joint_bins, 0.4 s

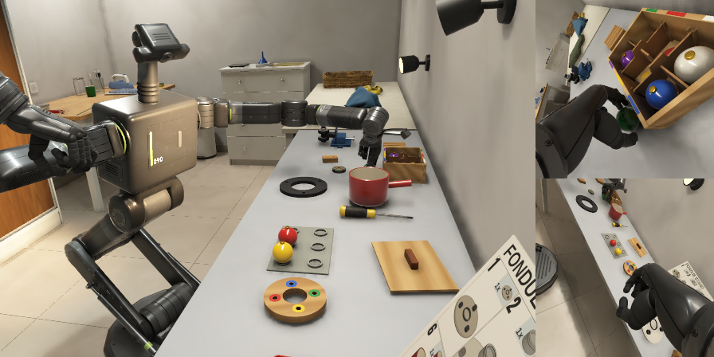R joints 111 81 -53 84 117 -110 -36, 384 -467 1083, 0 0 -100, 57 82 0, 1, tips 18 34 107, 19 59 108, 7 43 74, -10 40 66, -22 39 60. L joints 94 43 -82 48 53 -109 101, 576 513 811, -16 -8 -98, 25 -97 4, 57, tips 15 -11 124, 23 -84 126, 6 -82 125, -10 -40 66, -21 -39 60. Torso joints 169. Base. Camera 1051 -826 1316, -53 77 -35, 83 55 -5

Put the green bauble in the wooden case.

128 128 128 128 128 128 128 4 128 128 128 128 128 128 128 128 128 128 128 128 128 128 128 128 128 128 128 128 128 128 115 128 125 128 128 132 128 128 133 128 128 128 128 128 128 128 128 128 128 128
